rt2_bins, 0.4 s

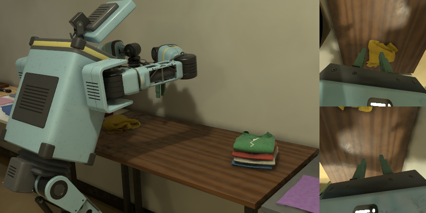R 525 -77 981, 0 4 -100, 98 19 0, 38. L 505 71 996, 2 -5 -100, -98 18 -3, 38. Base. Camera -857 -1319 1408, 72 65 -26, 66 -75 -5

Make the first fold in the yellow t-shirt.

0 121 150 121 120 127 110 157 130 162 123 134 130 73 161 128 128 128
